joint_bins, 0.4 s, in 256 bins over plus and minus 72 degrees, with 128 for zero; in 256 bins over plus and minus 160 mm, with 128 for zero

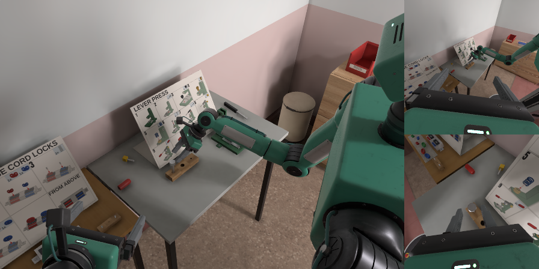R joints 19 11 -2 86 37 -75 138, 681 -224 127, 46 44 -77, 69 -73 0, 44. L joints 27 62 6 113 122 -79 137, 500 330 570, 26 -88 -40, -97 -24 -10, 110. Torso joints 816. Base. Camera 207 560 1081, 31 -67 -68, -91 -42 1

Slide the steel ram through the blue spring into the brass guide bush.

130 126 127 119 127 134 125 103 128 128 128 128 128 128 128 255 128 128 128 128
